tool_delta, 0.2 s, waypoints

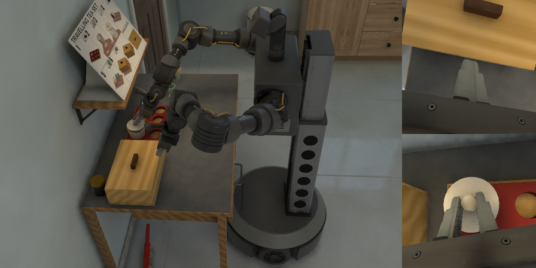R -371 1218 1417, -61 79 -5, -8 1 100, 21. L -235 1149 1140, -42 90 4, 10 0 99, 0. Base. Camera 2083, -4 68 73, 100 6 0

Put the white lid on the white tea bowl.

R501499500500500500496 L500500500500500500504 B500500500
